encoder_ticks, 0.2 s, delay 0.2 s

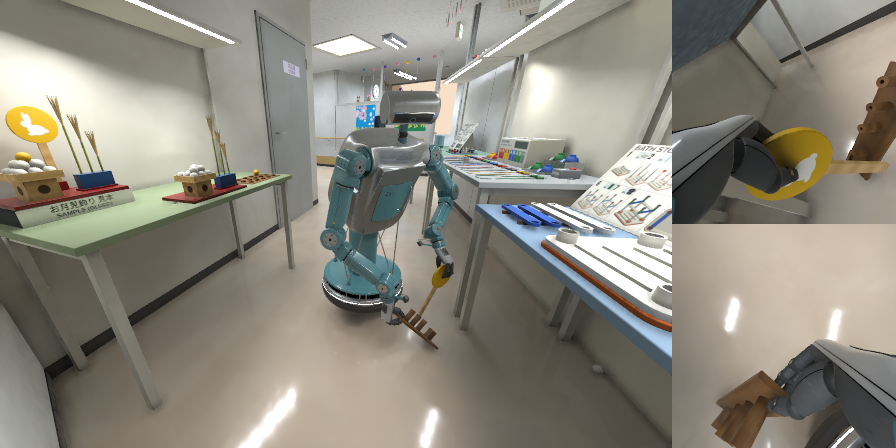R joints 18 17 -33 77 -157 52 -54, 390 -125 248, 16 75 -64, -14 -63 -77, 10, tips 13 29 125, 21 55 126, 4 55 125. L joints 30 50 -76 108 -31 -49 91, 382 192 346, 4 -5 -100, -98 18 -5, 3, tips 15 -37 124, 21 -55 125, 5 -55 125. Torso joints 18. Base. Camera 911 -845 1036, -75 55 -37, 59 81 -1
2256,2243,1668,2918,260,2635,1433,10,13,29,125,21,55,126,4,55,125,2391,2612,1183,3282,1692,1485,3087,3,15,-37,124,21,-55,125,5,-55,125,18,0,0,2048

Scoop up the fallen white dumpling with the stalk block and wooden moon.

2256,2240,1666,2917,257,2634,1435,8,13,31,125,21,52,125,3,54,125,2391,2613,1183,3282,1692,1486,3087,0,17,-60,114,20,-39,119,5,-46,121,18,0,0,2048
